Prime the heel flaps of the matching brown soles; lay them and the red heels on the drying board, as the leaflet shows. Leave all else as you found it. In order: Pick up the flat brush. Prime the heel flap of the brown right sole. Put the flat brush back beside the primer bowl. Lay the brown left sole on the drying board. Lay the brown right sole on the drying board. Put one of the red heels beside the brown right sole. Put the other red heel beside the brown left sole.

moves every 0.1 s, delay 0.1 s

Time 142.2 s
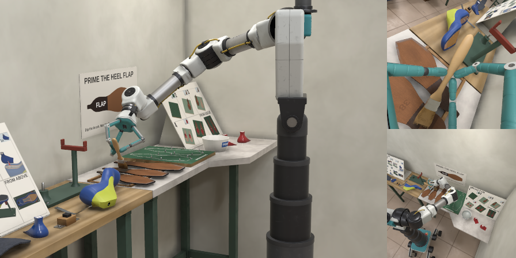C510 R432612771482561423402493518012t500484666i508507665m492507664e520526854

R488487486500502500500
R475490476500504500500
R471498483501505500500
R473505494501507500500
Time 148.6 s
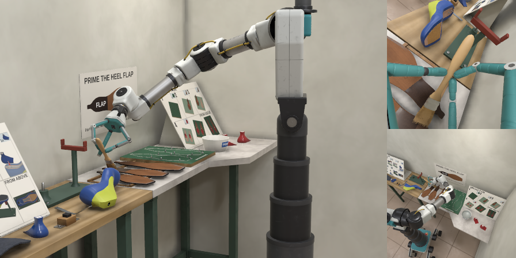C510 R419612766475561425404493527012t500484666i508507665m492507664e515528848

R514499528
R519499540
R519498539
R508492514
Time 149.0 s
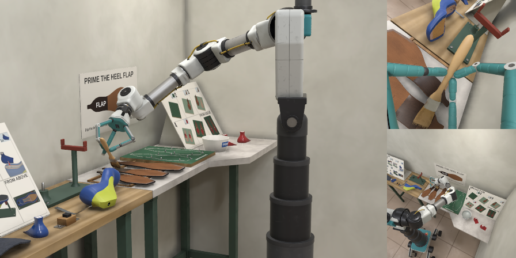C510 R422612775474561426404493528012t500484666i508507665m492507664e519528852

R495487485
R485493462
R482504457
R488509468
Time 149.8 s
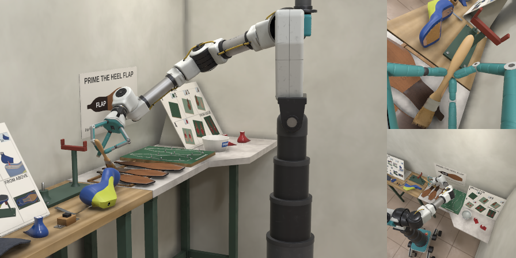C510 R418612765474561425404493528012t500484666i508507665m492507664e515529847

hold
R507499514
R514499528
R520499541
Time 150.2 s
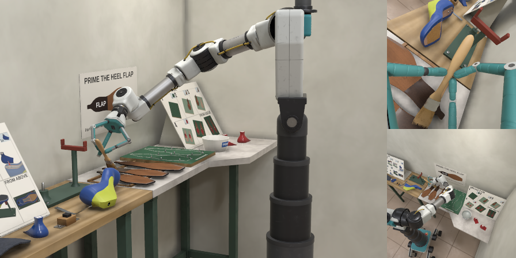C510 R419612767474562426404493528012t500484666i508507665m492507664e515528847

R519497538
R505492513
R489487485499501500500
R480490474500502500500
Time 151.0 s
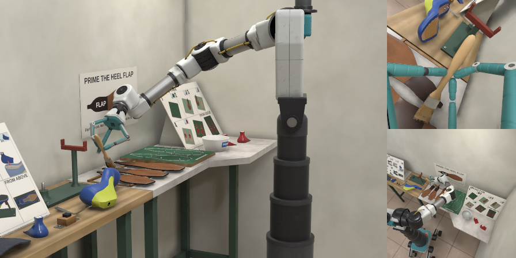C510 R416610772472561426405493531012t500484666i508507665m492507664e516527849

R490504490
R495501491
R499499497
R506499511
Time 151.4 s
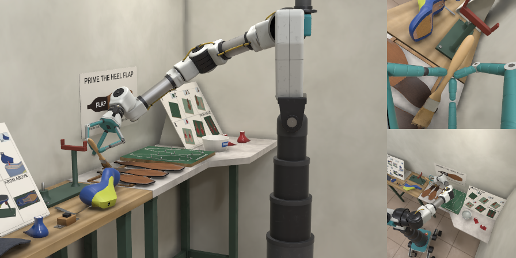C510 R412612769470561427406493533012t500484666i508507665m492507664e514530845

R512499525
R517499536
R517498535
R508492513
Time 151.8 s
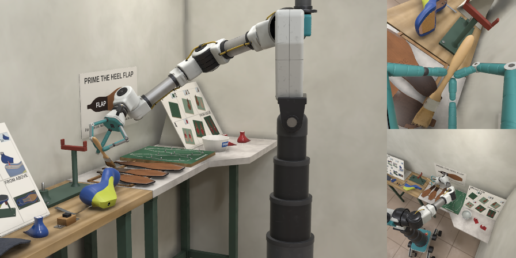C510 R416612778469561427406493533012t500484666i508507665m492507664e517529850

R496488487
R487493465
R484504460
R489508470
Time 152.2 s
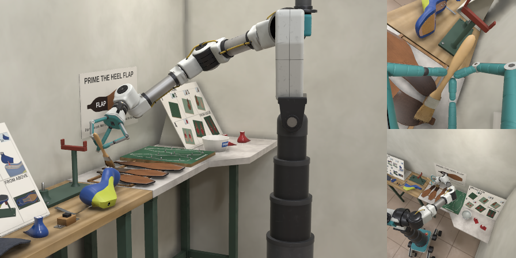C510 R414609774470561427406493533012t500484666i508507665m492507664e517528851

R496505487
R505500509
R513498526
R517499537
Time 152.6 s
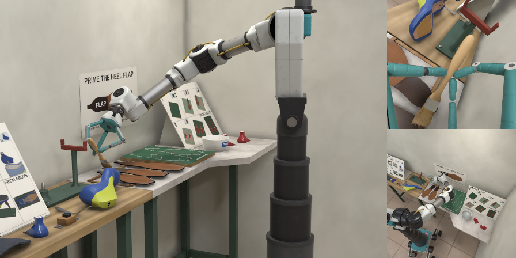C510 R413612771470561427406493533012t500484666i508507665m492507664e514530846

R517498535
R505493510
R492487484
R483489474500501500500
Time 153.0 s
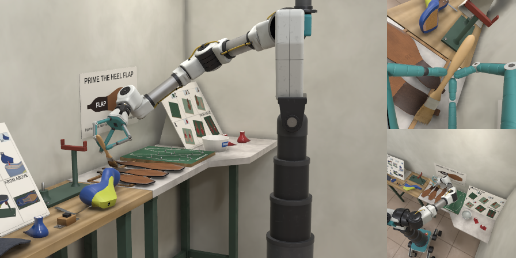C510 R417611780469561427406493533012t500484666i508507665m492507664e520529853

R483497480501502500500
R485504490501503500500
R488506492
R490505493500502500500
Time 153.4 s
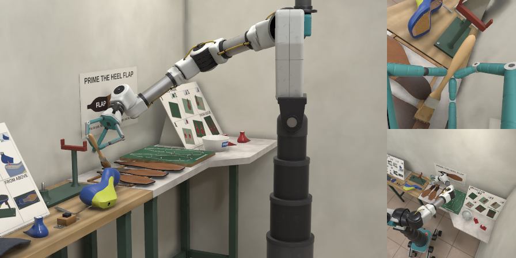C510 R411610774468561428407493535012t500484666i508507665m492507664e515528847

R494503494
R497501496
R501500501
R508499515
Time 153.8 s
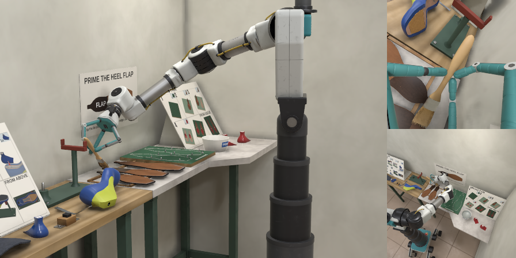C510 R408612772467561428407493536012t500484666i508507665m492507664e513530844

R514498528
R511492520
R502488501
R494494481
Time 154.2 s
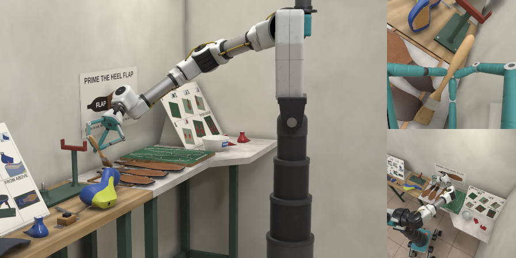C510 R411611779467561428407493536012t500484666i508507665m492507664e516529849

R490504475
R493508480
R498505491
R507500513
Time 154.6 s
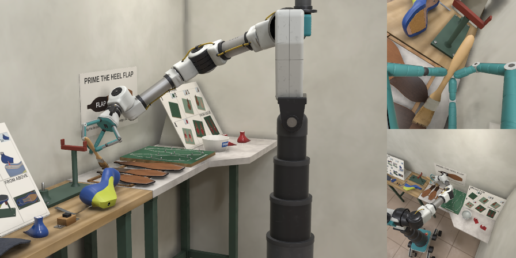C510 R408611772468561428407493536012t500484666i508507665m492507664e513530844

R514498529
R511492522
R502488501
R494493480
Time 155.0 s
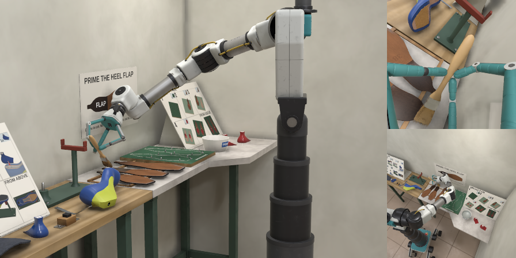C510 R411611779467561428407493536012t500484666i508507665m492507664e516529849

R490504474
R493508480
hold
hold
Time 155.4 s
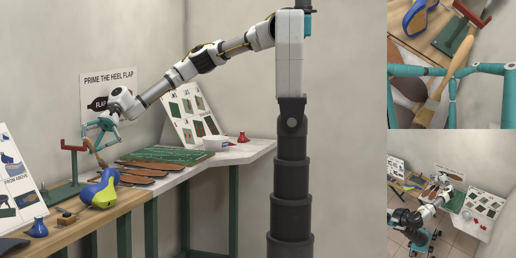C510 R409611773468561428407493536012t500484666i508507665m492507664e513530844

hold
R509499516
R515498529
R512492523
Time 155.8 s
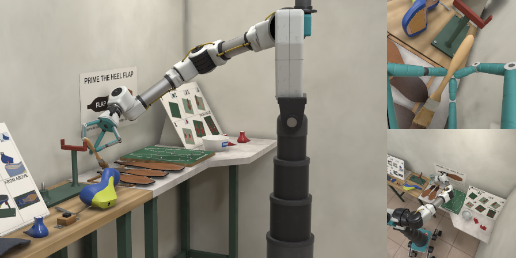C510 R409612774467561428407493536012t500484666i508507665m492507664e514530844

R503487501
R493493480
R490504474
R493508480
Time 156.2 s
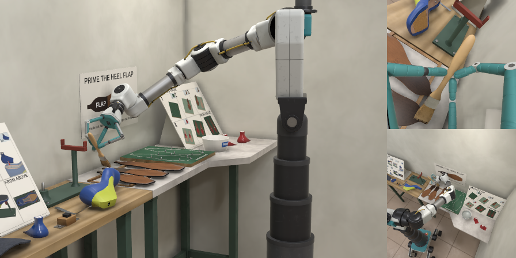C510 R410609776467561428407493536012t500484666i508507665m492507664e515528848

R498505492
R507501514
R514498529
R511492521
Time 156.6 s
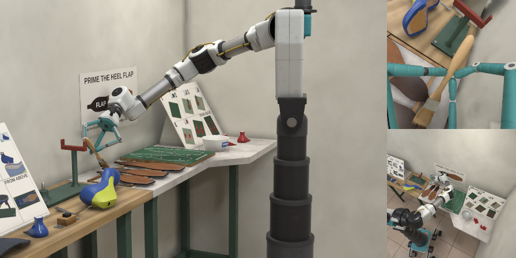C510 R409612775467561428407493536012t500484666i508507665m492507664e514530845

R502487500
R493494480
R490504474
R493508481
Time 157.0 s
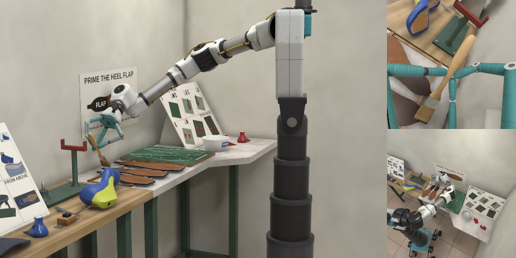C510 R410609776467561428407493536012t500484666i508507665m492507664e515528848

R498505492
R507501514
R514498528
R511492521
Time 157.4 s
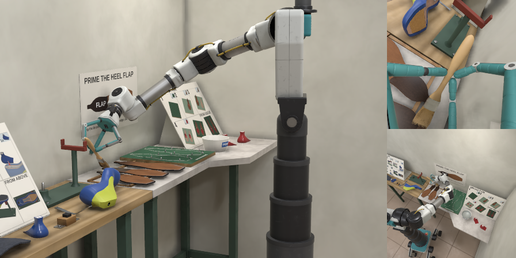C510 R409612775467561428407493536012t500484666i508507665m492507664e514530845

R502487501
R494493481
R491504475
R493509480
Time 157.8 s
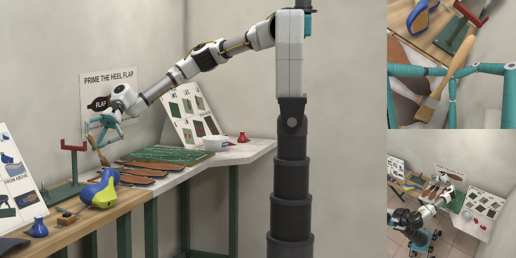C510 R410609776467561428407493536012t500484666i508507665m492507664e515528848

R498505492
R507500513
R514498528
R511492521
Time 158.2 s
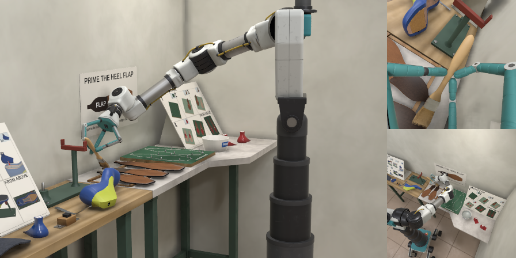C510 R410612775467561428407493536012t500484666i508507665m492507664e514530845

R502488501
R493493481
R490504474
R493508480
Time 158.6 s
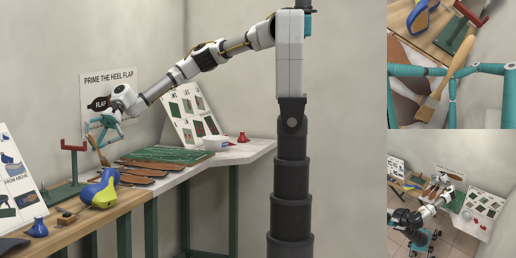C510 R410609776467561428407493536012t500484666i508507665m492507664e515528848

R499505492
R507501514
R515498530
R515494529
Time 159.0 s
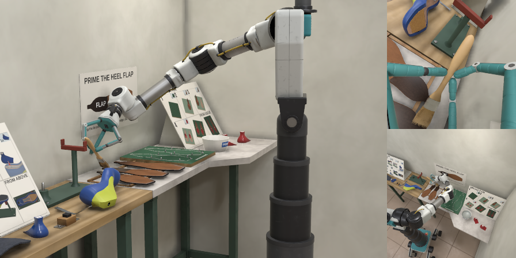C510 R409612775467561428407493536012t500484666i508507665m492507664e514530845

R511488516
R512480499500498500500
R517476490500497500500
R526474485500496500500
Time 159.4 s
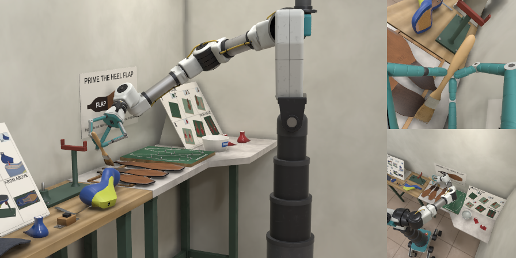C510 R414608780468561428407493535012t500484666i508507665m492507664e518528852

R534476481500496500500
R537476479500495500500e513478520
R538478479500495500500e509473517
R532481482500496500500e507477513
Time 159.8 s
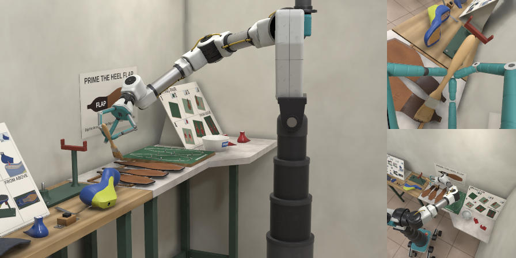C510 R425600774471561426405492531012t500484666i508507665m492507664e522521859

R525486485500497499500
R515491491
R508495495500498499500
hold
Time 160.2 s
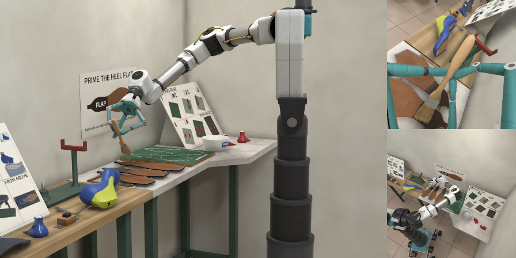C510 R433596770473561426404493528012t500484666i508507665m492507664e524513862

hold
hold
hold
hold
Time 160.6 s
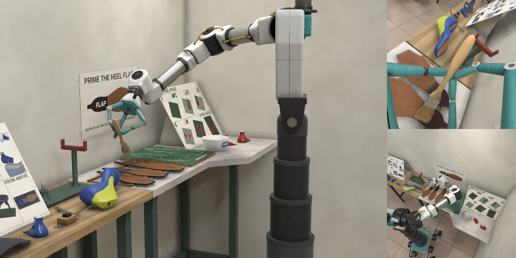C510 R433596770474561425404493527012t500484666i508507665m492507664e524513862

R494502501500501501500
R487505504500502501500
R477510507500503501500
R470514510500504500500
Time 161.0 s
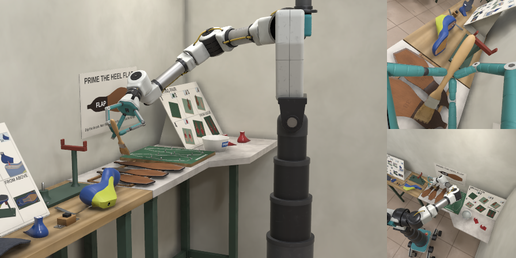C510 R430597771473561426404492528012t500484666i508507665m492507664e524514862

R466516511501505500500
R465516511501505501500
R465515512501505501500
R467515511500505501500
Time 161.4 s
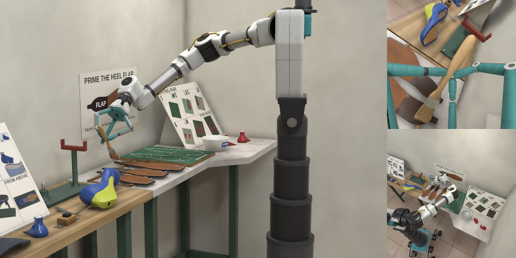C510 R418602775469561427406492533012t500484666i508507665m492507664e519519856

R475516507
R484516502500503501500
R491513496
R494510491
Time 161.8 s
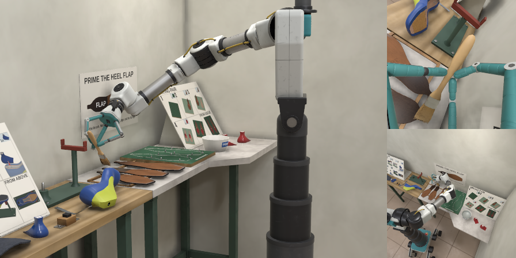C510 R410608778466561428407492537012t500484666i508507665m492507664e515525849

R495507488
R496506489
R498503493
hold
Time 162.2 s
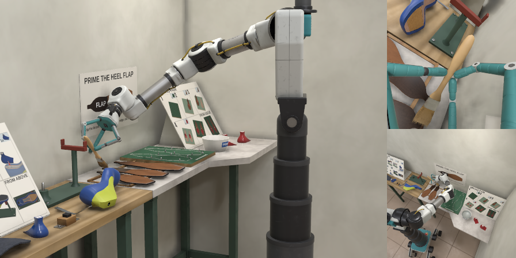C510 R407611775466561428408492537012t500484666i508507665m492507664e513528845

hold
hold
R501499497501500500500
R500499495501500499500
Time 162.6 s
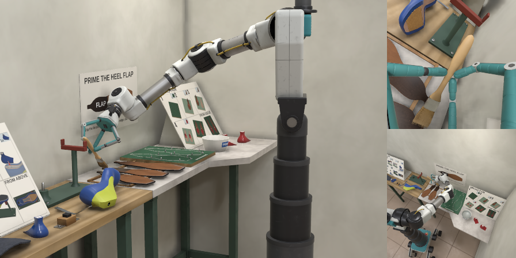C510 R407611774466561428408492537012t500484666i508507665m492507664e513529845

hold
R501499499
R508499514
R513497527
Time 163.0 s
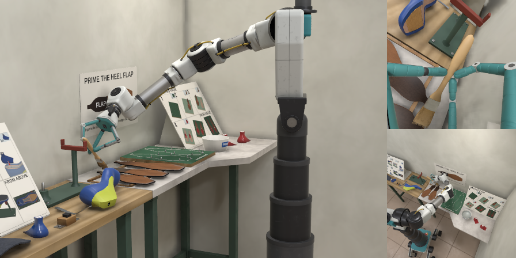C510 R407612773466562429407492537012t500484666i508507665m492507664e512528844

R510491520
R502487500
R494493481
R491504475
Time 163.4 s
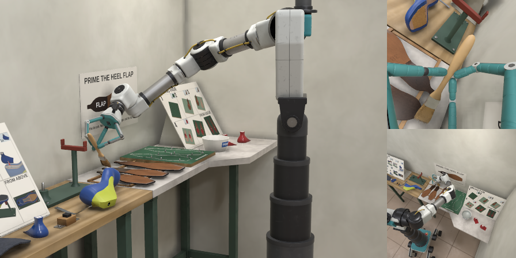C510 R409609779466562429408492537012t500484666i508507665m492507664e515526849

R494508481
R498506493
R507500513
R513498527
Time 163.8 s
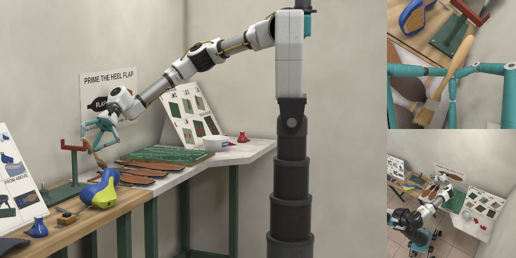C510 R407612773466562429407492537012t500484666i508507665m492507664e512528844

R510492520
R502488500
R494493481
R491504475
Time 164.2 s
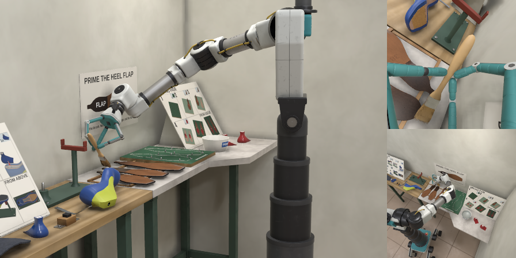C510 R410610779466562429408492537012t500484666i508507665m492507664e515527848

R494508481
R498505493
R507500513
R513498527
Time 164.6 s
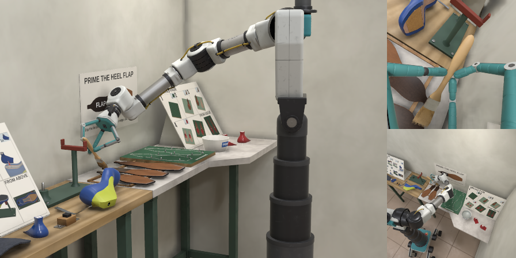C510 R407611773466562429407492537012t500484666i508507665m492507664e512528844

R510492520
R502488500
R494493481
R491504476
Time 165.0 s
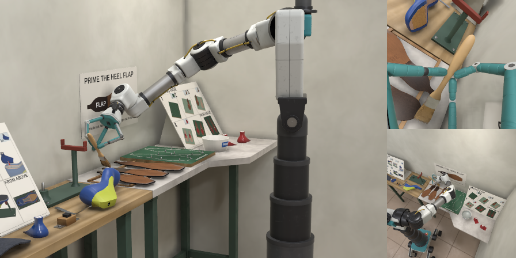C510 R409609779466562429408492537012t500484666i508507665m492507664e515527848

R493508481
R498505493
R507500513
R514498527
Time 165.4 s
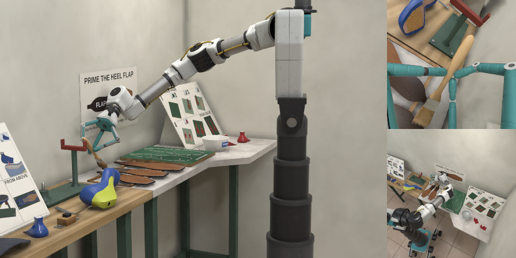C510 R407611773466562429407492537012t500484666i508507665m492507664e512528844

R510492520
R502488500
R493494481
R491504476
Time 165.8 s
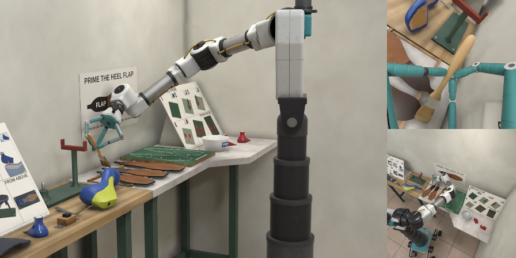C510 R409609779466562429408492537012t500484666i508507665m492507664e515527848

R494508481
R498505493
R507500513
R514498528
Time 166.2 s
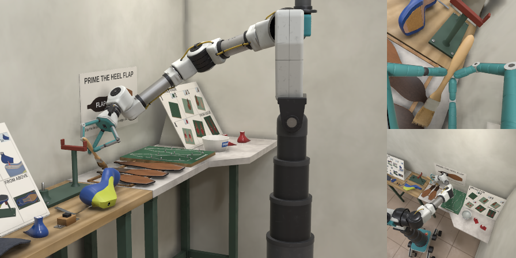C510 R407612773466562429407492537012t500484666i508507665m492507664e512528844

R514493528
R511487515
R513480498500498500500
R519476489500497500500
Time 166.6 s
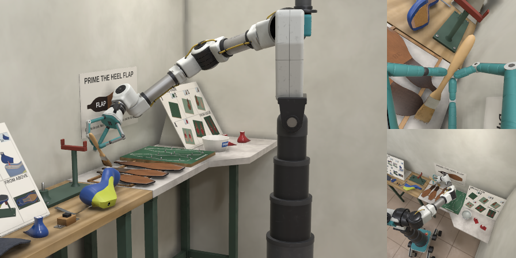C510 R411609782466562429408492537012t500484666i508507665m492507664e516527850

R529475483500495500500
R535476480500495500500
R539478478500494500500
R539478478500494500500
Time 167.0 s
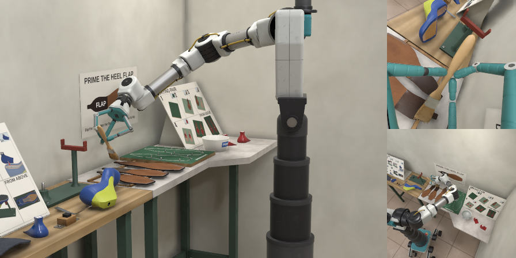C510 R420602776469562427406492533012t500484666i508507665m492507664e520520856

R534482481500495500500
R527485485500496500500
R516491490
R508495494500498499500
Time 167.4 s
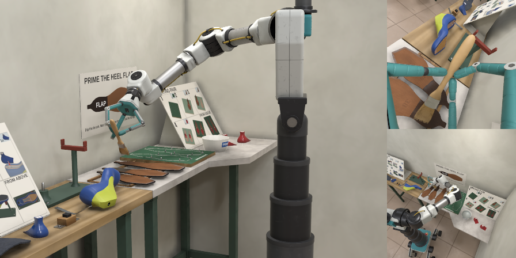C510 R431596770473562426404491528012t500484666i508507665m492507664e524514862

R503498497
hold
R501499499
hold
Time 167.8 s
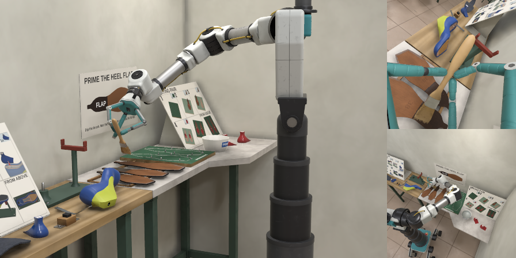C510 R433596770474562426404492527012t500484666i508507665m492507664e524513862

R503499501500499500500
R507498505501496501500
R513498512503492501500
R520496520505486502500
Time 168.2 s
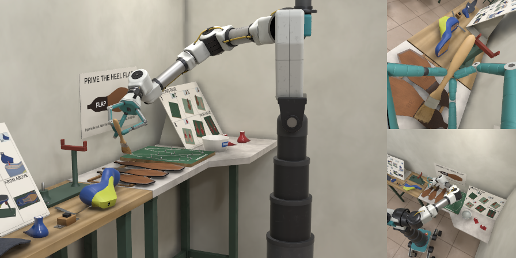C510 R434596771476562425403492524012t500484666i508507665m492507664e524513862

R526496526506482502500
R530496529507479502500
R532496530507478502500
R533495530507477502500
